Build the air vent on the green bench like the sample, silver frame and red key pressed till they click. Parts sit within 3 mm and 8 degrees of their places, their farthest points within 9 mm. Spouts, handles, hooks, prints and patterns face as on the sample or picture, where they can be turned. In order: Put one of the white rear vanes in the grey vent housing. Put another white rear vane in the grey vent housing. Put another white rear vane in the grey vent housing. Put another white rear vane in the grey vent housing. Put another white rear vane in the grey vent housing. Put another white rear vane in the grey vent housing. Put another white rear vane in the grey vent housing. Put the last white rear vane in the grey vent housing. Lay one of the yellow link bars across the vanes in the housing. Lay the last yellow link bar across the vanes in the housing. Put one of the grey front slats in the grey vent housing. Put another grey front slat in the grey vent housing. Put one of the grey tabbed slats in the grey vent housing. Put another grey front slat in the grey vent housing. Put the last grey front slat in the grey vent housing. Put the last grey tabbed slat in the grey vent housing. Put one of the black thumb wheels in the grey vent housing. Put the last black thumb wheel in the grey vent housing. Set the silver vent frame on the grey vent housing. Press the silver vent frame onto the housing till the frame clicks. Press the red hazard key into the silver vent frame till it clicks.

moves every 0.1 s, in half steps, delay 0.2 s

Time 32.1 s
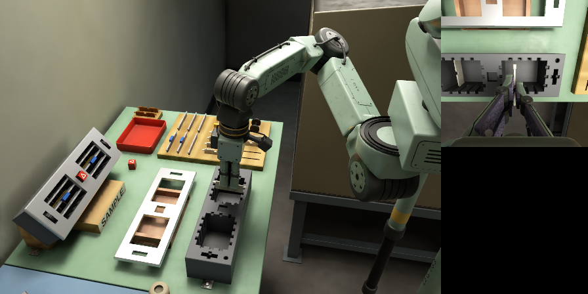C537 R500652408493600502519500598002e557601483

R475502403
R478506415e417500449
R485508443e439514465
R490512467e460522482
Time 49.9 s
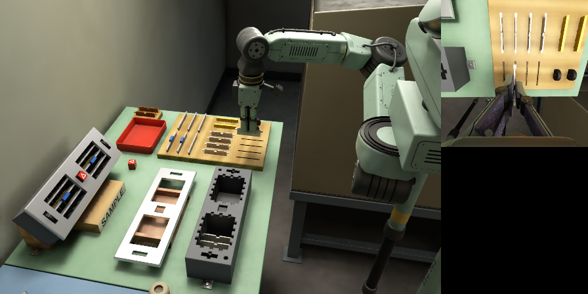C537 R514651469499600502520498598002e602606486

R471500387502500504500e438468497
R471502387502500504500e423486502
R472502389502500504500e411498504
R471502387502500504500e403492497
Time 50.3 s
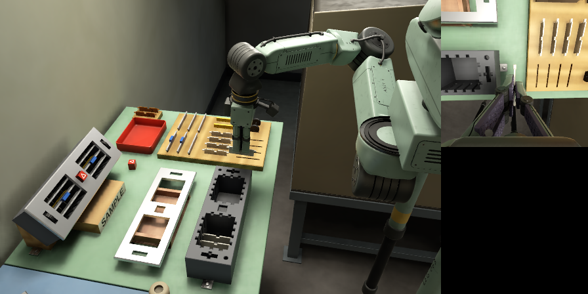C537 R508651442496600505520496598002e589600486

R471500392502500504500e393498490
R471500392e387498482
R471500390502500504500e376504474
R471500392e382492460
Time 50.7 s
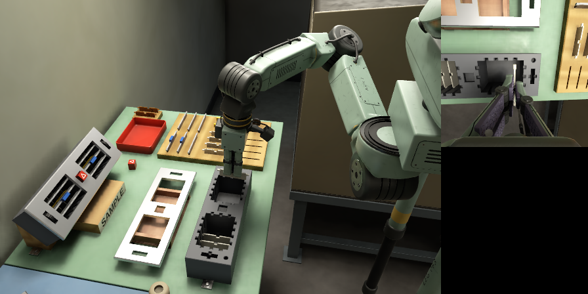C537 R503652422494600507520494598002e566599484

R473502395501498502500e387500455
R478504410501500502500e400508455
R484508436
R490512461
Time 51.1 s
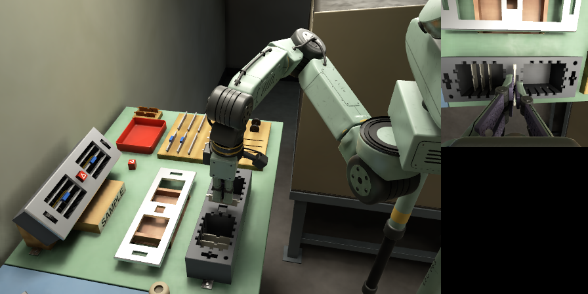C537 R497652401493599509520493598002e543599475

R495508485
hold
hold
hold
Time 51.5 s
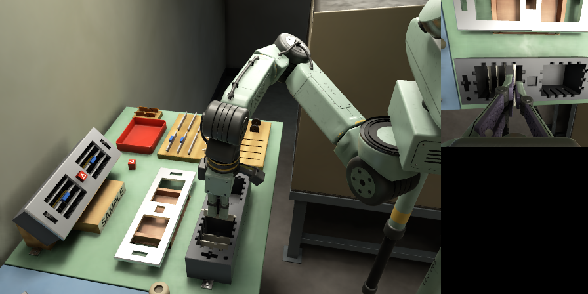C537 R496654395493599509520493598002e537599472

R500506500
R500514500
R500522500
R500524500
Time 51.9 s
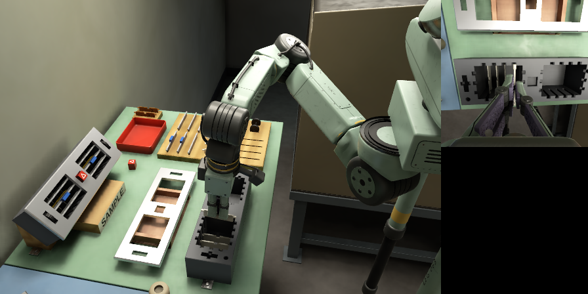C537 R496655395493599509520493598002e537600472

R502522499
R504520500
R503520501498498496500
R498524501498500492500
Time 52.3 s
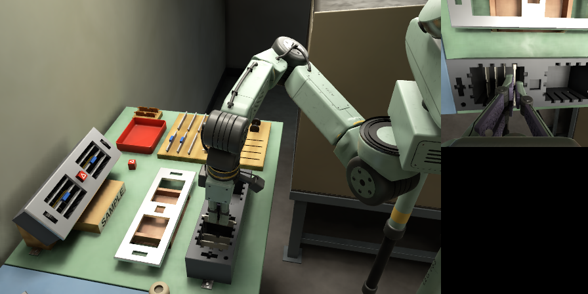C537 R496659395493599509520493598002e537602473

R497528499498500487500
R498530501498500487500
R498526501
R498520501
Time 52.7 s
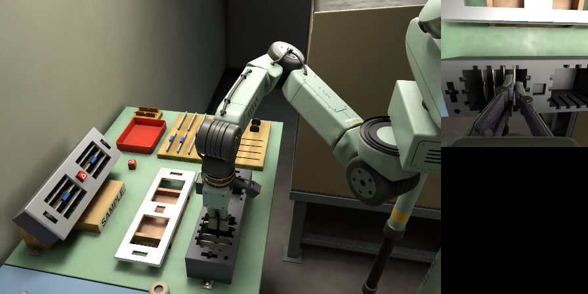C537 R496666395501600507519493598002e534606473

R500512500500500500500
R502508499
hold
hold
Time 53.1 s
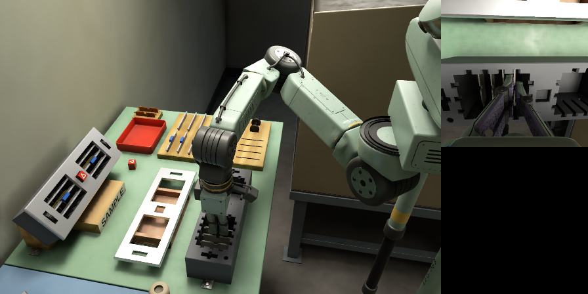C537 R496668395501600507519493598002e533608473

hold
R498500501500500500510
R498500501500500500503
R500492500
R501480502
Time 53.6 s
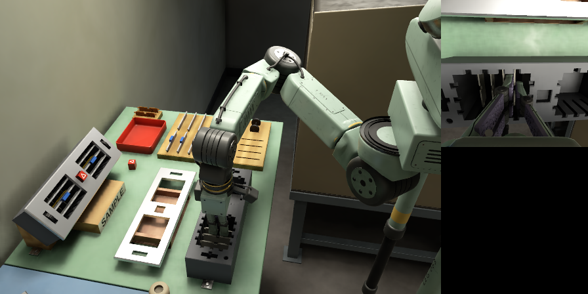C537 R496668395501600507519493598008e533608473

R500462500e508480498
R500448500e512470497
R500448513
R498460537
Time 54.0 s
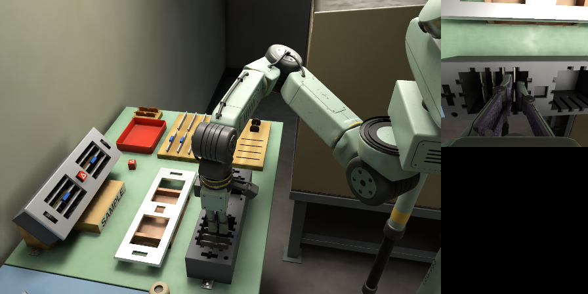C537 R496663395501600507519493598008e535604472

R496476569498500501506
R495490594497500499500
R494498610497500499500e578532551
R494500614497500499500e580532545
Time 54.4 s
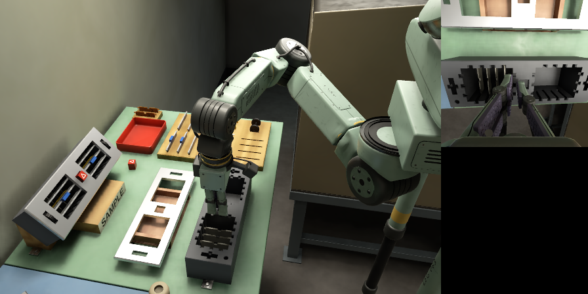C537 R495655408501600505519494598013e545606479

R494500614496500502500e586512534
R494500614e586496525
R495500616498500501500e573502518
R494500614e560520517
